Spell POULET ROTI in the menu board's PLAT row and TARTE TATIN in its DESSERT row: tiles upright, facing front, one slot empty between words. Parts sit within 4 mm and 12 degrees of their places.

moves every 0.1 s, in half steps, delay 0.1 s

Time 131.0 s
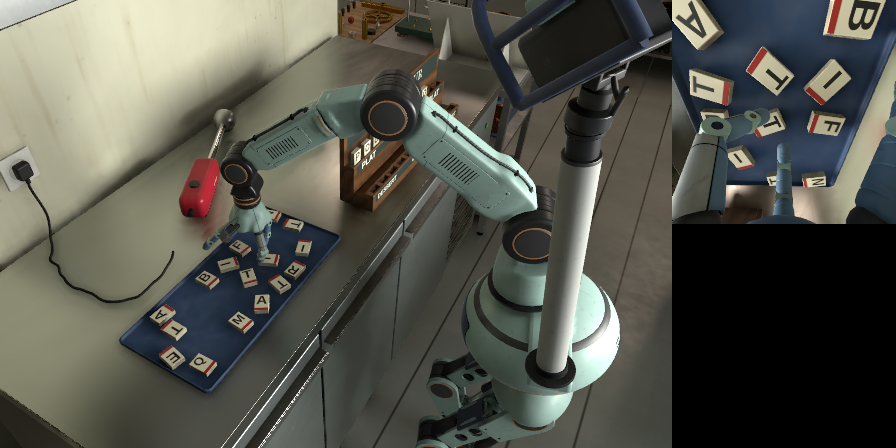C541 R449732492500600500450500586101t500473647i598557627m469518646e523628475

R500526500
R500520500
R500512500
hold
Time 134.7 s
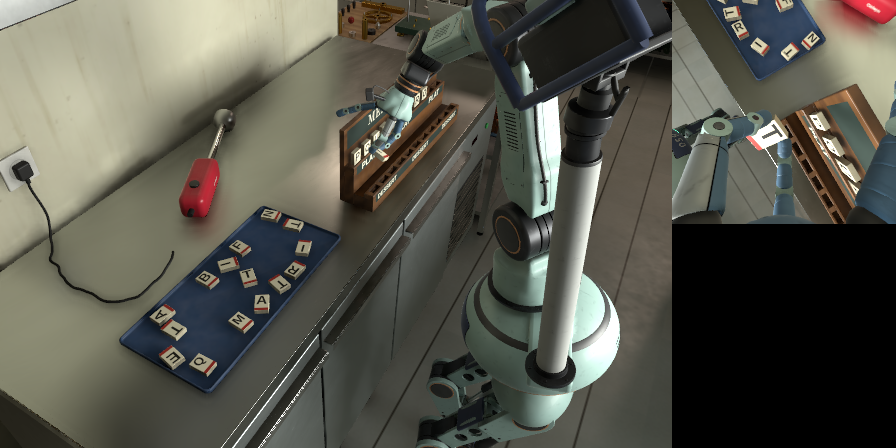C541 R526688546447583486504519598092t500476646i598557626m479513646e578596481

R591482600509530523500
R590484604513528524500
R591486608517526525500
R585490611519522523500
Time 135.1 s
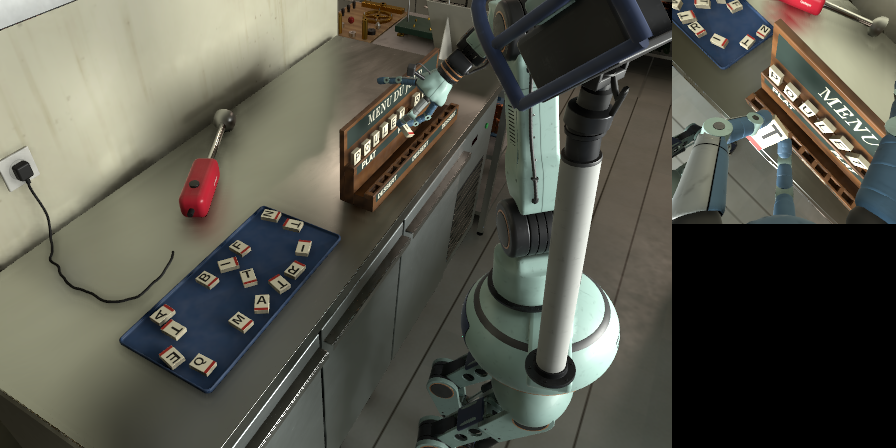C541 R545683568431572505522515596092t500476646i598557626m479513646e584598491

R584494615523520524500
R577500615525516523500
R574502619529514523500
R569508623534512522500
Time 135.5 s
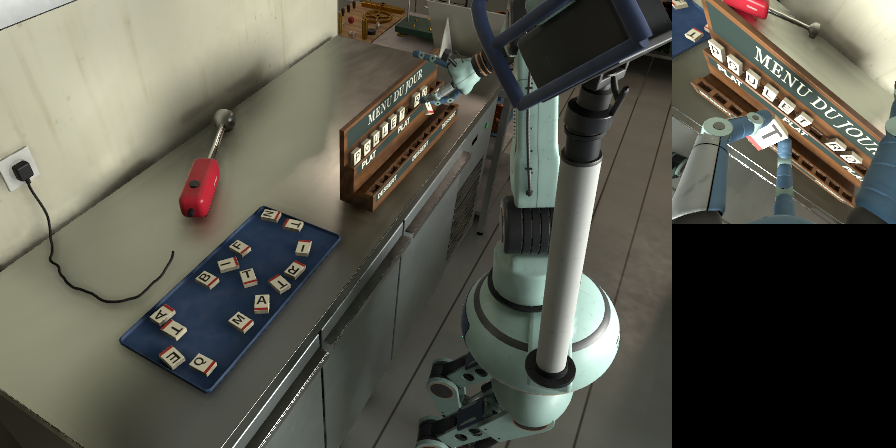C541 R563681593422557525533503595092t500476646i598557626m479513646e593605507

R562514626536510521500
R550520625539508519500
R540526625543508518500
R528536624549508518500
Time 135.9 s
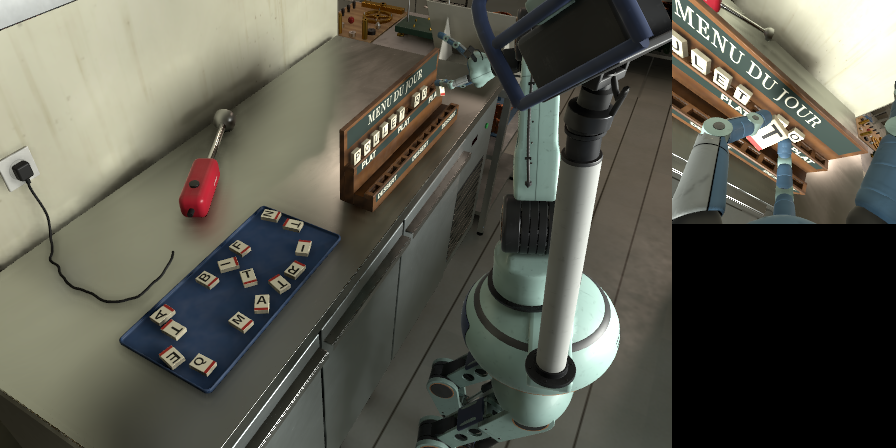C541 R576683620416535542539483591092t500476646i598557626m479513646e604620526

R513546618551506518500
R494550595548506516500
R481550572544508515500
R475538543528506511500
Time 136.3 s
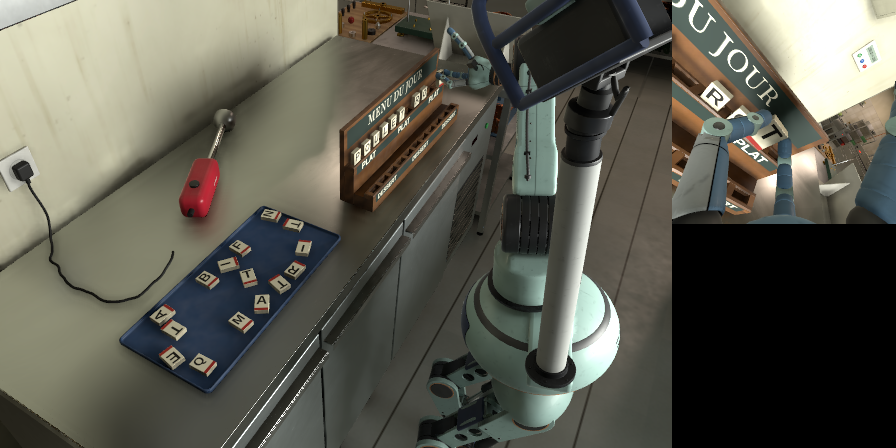C541 R579691643416508553546458578092t500476646i598557626m479513646e608643542

R478526524513502505500
R484514508
R493506502502500500500
R498502501
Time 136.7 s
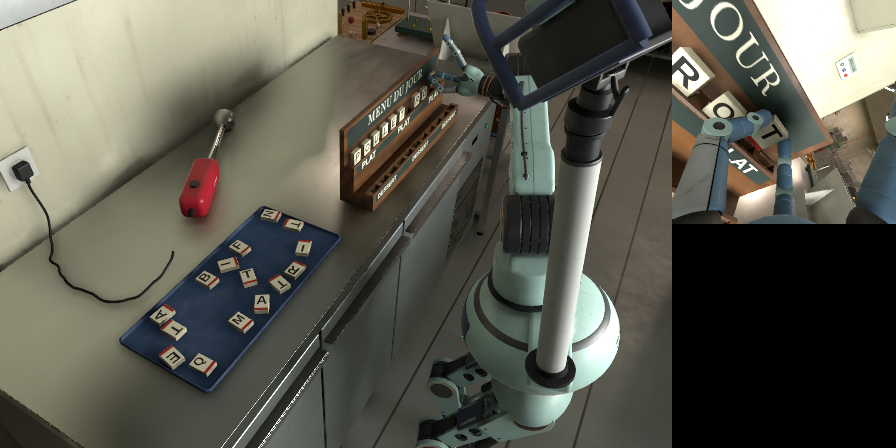C541 R575696648416499555549453573092t500476646i598557627m479513646e607648545

R498502501
hold
hold
hold
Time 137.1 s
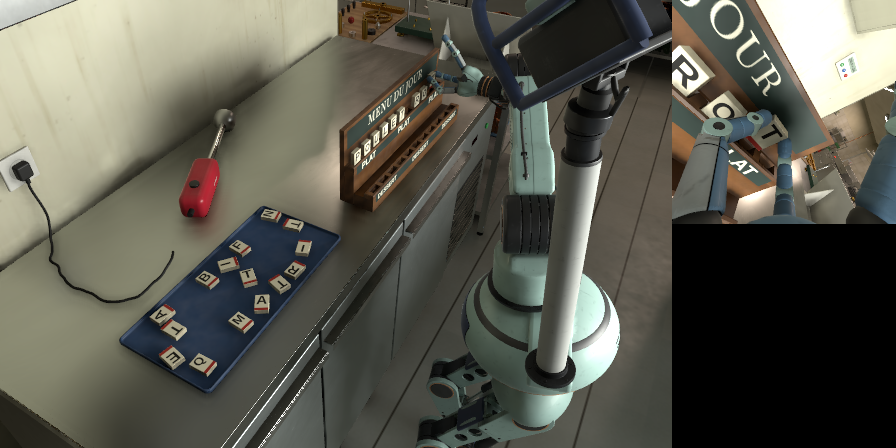C541 R575696648416499555549452573092t500476646i598557627m479513646e607649545

R498502500502498499500
R498506500505496497500
R498514500
R500518500502498499500
R498520500
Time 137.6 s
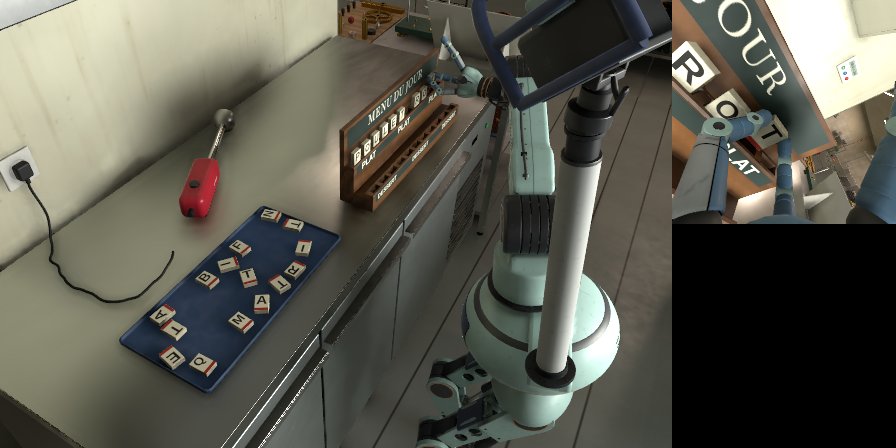C541 R575697648416499553547450573092t500476646i598557627m479513646e607650545

R500520500
R500516500
R500510500
hold
